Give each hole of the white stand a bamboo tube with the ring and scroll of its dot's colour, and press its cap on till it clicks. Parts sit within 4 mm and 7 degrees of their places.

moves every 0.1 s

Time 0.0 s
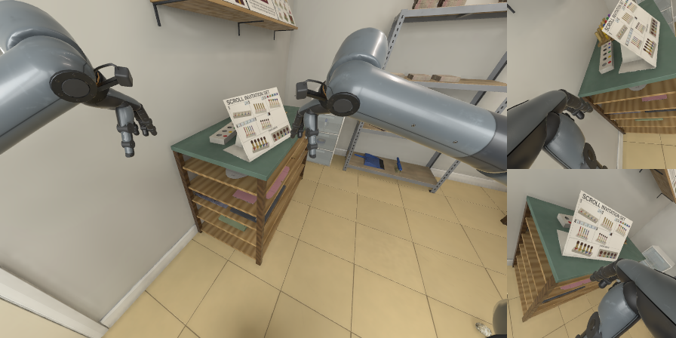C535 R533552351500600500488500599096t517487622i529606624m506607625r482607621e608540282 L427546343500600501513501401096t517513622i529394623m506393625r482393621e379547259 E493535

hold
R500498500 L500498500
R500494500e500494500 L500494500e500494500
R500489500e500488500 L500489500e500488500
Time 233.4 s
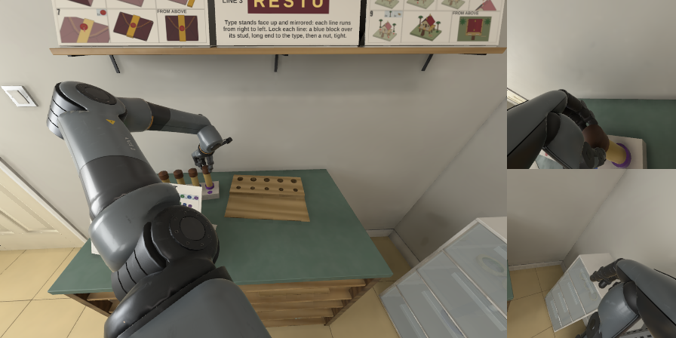C537 R627551258500600500579500561096t517487622i529606623m506607625r482607621e605539159 L444620406501600502575501433031t517477623i526429624m506430624r486457556e424527320 E552537

Lt503472491i499515496
hold
L500505500
L501500500499500500500t503471491m500513496
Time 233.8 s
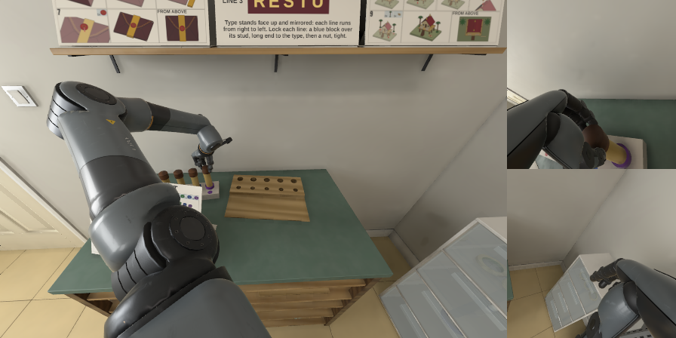C537 R627551258500600500579500561096t517487622i529606623m506607625r482607621e605539159 L444620406501600502575500433031t517477623i526429624m506430624r486457556e424527320 E552537

L502494501498500501500
L502492502496500502500
L502492502495500503500
L502493502495500504500
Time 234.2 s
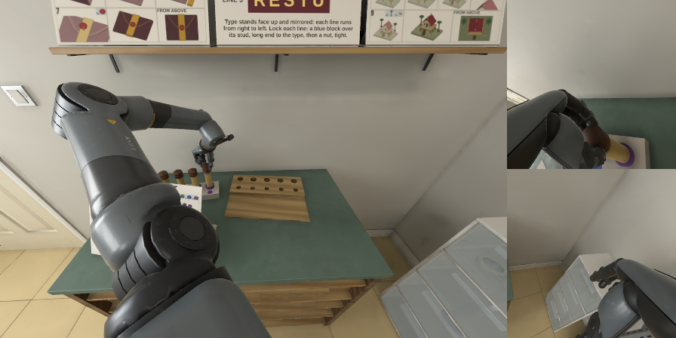C537 R627551258500600500579500561096t517487622i529606623m506607625r482607621e606539159 L444617406497600496575499433031t517476623i526429624m506430624r486457556e425528320 E552537

L502494502495500505500
L502494502495500505500t502473491
L503495502495500505500
L502495503495500505500
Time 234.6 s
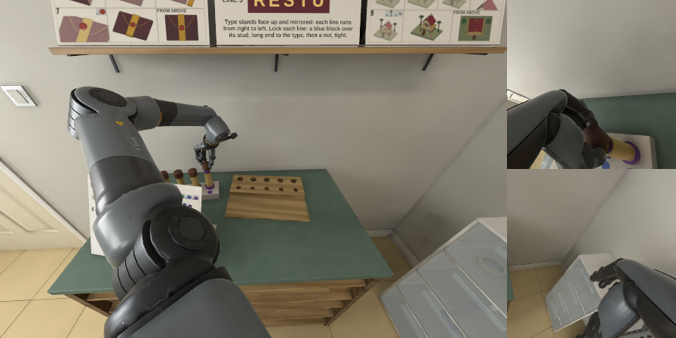C537 R627551258500600500579500561096t517487622i529606623m506607625r482607621e606539158 L445614406490599488575500434031t517476623i526429624m506429624r486457556e427530323 E552537

L502495502495500504500
L502495501496500504500
L502495501496500503500
L501497501498500502500
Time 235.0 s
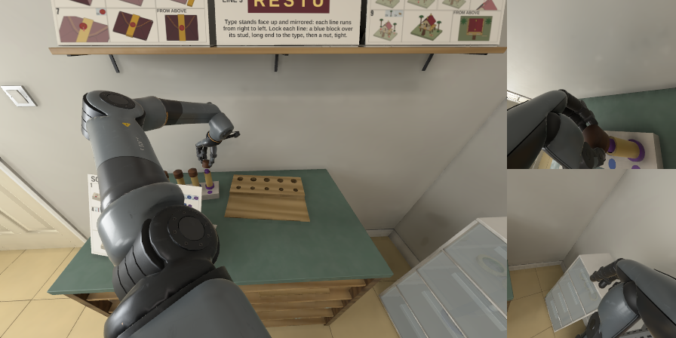C537 R627551258500600500579500561096t517487622i529606623m506607625r482607621e606539158 L445612407485597482575499434031t517476623i526429624m506429624r486457556e429532326 E552537

hold
hold
hold
L500510500
L500520500
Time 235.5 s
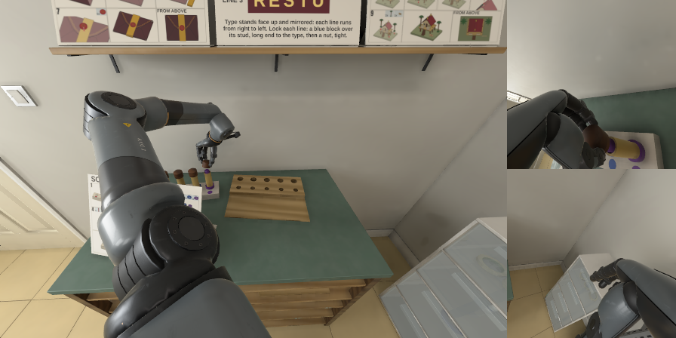C537 R627551258500600500579500561096t517487622i529606623m506607625r482607621e606539159 L445614407484597482575500434031t517476623i526429624m506429624r486457556e430533327 E552537

L500518500
L499511500
L499505500
L500502499
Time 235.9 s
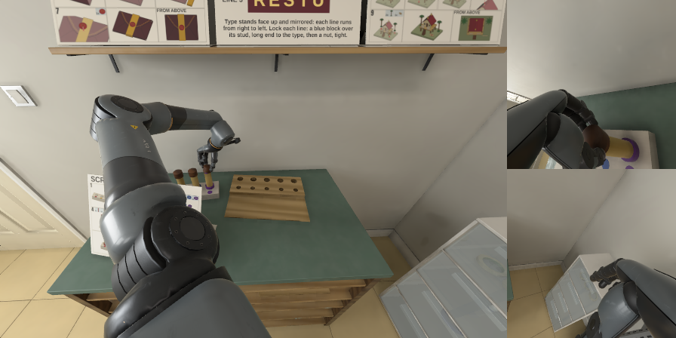C537 R627551258500600500579500561096t517487622i529606623m506607625r482607621e606539158 L445619407484597482575500434031t517476623i526429624m506429624r486457556e431534328 E552537

L498501497
L496501496501501499500
L495500495506501495500
L495500495511500490500
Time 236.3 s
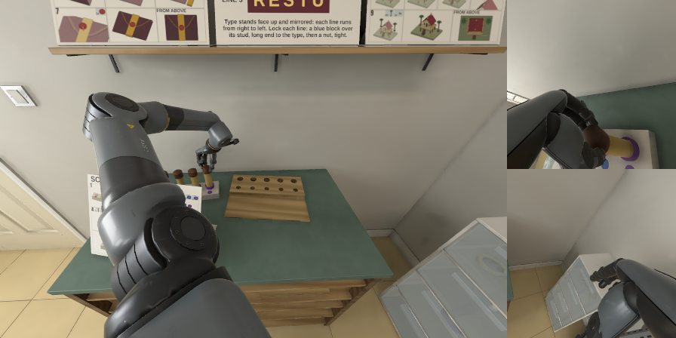C537 R627551258500600500579500561096t517487622i529606623m506607625r482607621e605539158 L444620406487598486574500433031t517476623i526429624m506429624r486457556e428532325 E552537

L496500495512499488500
L498501496512500489500e488490484
L499502499507500494500
L501503502
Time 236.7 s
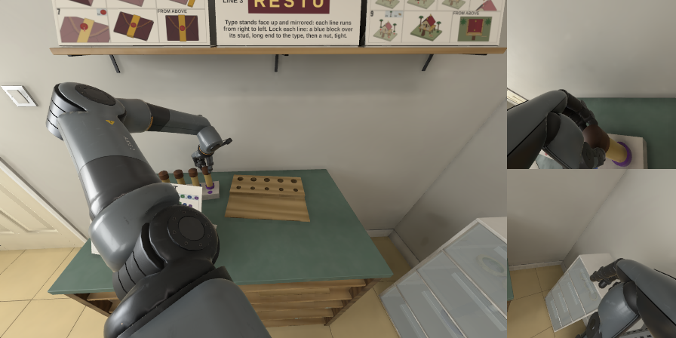C537 R627551258500600500579500561096t517487622i529606623m506607625r482607621e606539159 L444620405502600502574500433031t517476623i526429624m506429624r486457556e424528320 E552537

hold
L501501500500500500500
hold
hold
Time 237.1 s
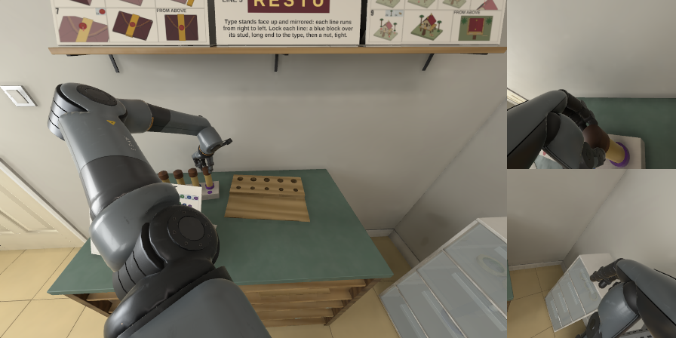C537 R627551258500600500579500561096t517487622i529606623m506607625r482607621e606539158 L444621405502600502575500433031t517476623i526429624m506429624r486457556e424528320 E552537

L500499500
hold
L500500501
hold
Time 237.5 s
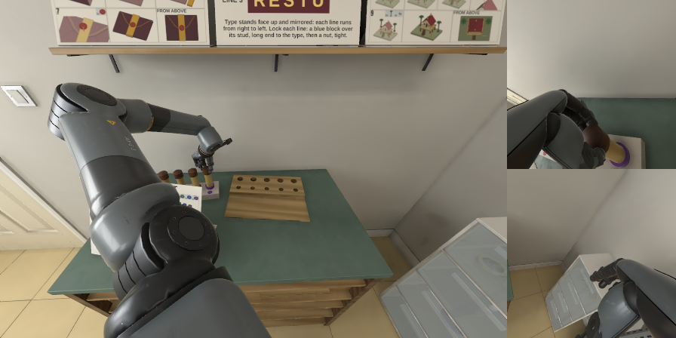C537 R627551258500600500579500561096t517487622i529606623m506607625r482607621e606539158 L444621405502600502575500433031t517476623i526429624m506429624r486457556e424528320 E552537

L500499500
hold
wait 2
L500501500t501486497i500507499m500507498
L500502500t500499500i500501500m500501500
